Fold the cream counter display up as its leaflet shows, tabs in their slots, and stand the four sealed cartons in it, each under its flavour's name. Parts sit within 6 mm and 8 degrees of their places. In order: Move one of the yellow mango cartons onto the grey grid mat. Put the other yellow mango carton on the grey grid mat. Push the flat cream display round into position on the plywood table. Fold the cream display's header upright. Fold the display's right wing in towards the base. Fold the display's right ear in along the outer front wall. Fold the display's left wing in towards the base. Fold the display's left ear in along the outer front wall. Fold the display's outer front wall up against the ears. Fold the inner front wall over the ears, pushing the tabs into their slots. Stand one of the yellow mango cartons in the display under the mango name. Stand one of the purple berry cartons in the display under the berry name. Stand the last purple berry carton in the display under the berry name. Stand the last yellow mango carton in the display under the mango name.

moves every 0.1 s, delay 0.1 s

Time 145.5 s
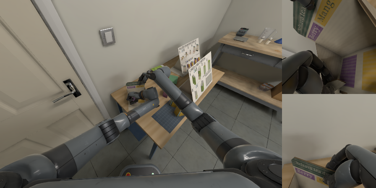C548 R496626388444582484477503597000t518545621i525558624m506557623r487556621e569600293 L477649365457589485575526440000t514465621i524450620m506456571r487460563e461600287

L498503505500500500500
Lt504492497
Lt504491497
Lt504490497i500502499
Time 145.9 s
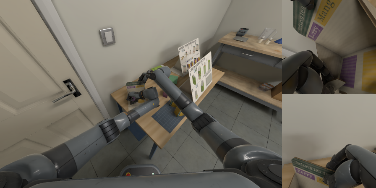C548 R496626388444582484477503597000t518545621i525558624m506557623r487556621e569600293 L477649365457589485576527440000t514465621i524451620m506456571r487460563e462600287

Lt505491497i500501499
L498502504500504499500
L497502503500508499500t505492497i500500499e480510497
L495501501500513498500t504495498i500498500
L495500499500518498500t504494498i500499500
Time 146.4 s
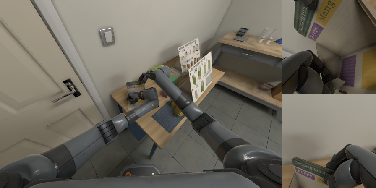C548 R496626388444581484477503597000t518545621i525559624m506557623r487555621e568600293 L477649365456589487572527436000t515464620i524449620m506456571r487460563e458602286

L494499497501523498500t503498499i500496500
L494499496501525497500t502496499i500499500
L495499496501526497500t501502500i501495500
L495498496501526497500t500501500i500500501e455504486
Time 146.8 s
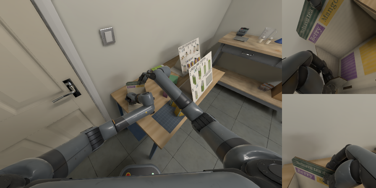C548 R496625388444581484477503597000t518545621i525559624m506557623r487555621e569600293 L476648362457590501550525417000t518464620i524446620m506456571r487460563e441609280

L496493497500522498500t500509501i501493502m500500501r500500501e461499490
L497485498500516498500t499509502i500494502m500500502r500500502e470497493
L500475498500509498500t499511503i501489503m500500503r500500503
L505470495500505497500t499506502
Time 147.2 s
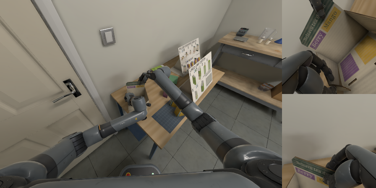C548 R496626388444582484477503597000t518545621i525559624m506557623r487555621e569600293 L475645360462591515522525406005t518470621i525440622m506456572r487460563e425610276

L514484485502504492500t499507501i501490502m500500502r500500502
L523502475504505487500t500502501i501496501
L527513470505507484500t500507500i501492500
L528515470504507484500t500502500i500498500e489510474
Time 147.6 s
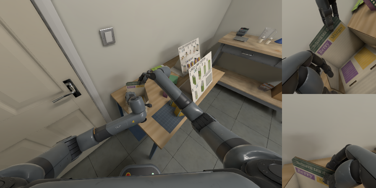C548 R496626388444581484477503597000t518545621i525559624m506557623r487555621e569600293 L481638352475594521517525405019t517478623i526430625m506456574r487460566e422612270

L522513476503505488500t500506500i501494500
L514509486502503492500
L507506495t500503500i500497500
hold
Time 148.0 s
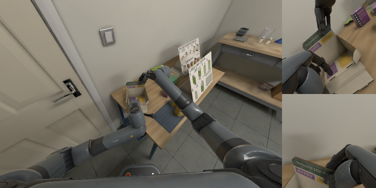C548 R496626388444581484477503597000t518545621i525559624m506557623r487555621e569600293 L491642341494596527514528405027t517483624i526424625m506456574r487460566e418616262

L500502502
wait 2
Lt500503501i500496501
Lt500512501i501486502
Lt500521500i502479500
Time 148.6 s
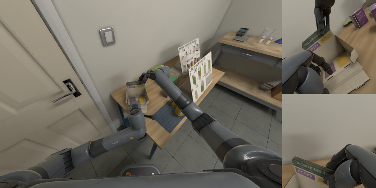C548 R496626388444581484477503597000t518545621i525559624m506557623r487555621e569600293 L492643340495596527514528405031t517486624i526421625m506456574r487460566e418616261

Lt500524498i502480499
Lt500518497i501485497
hold
hold
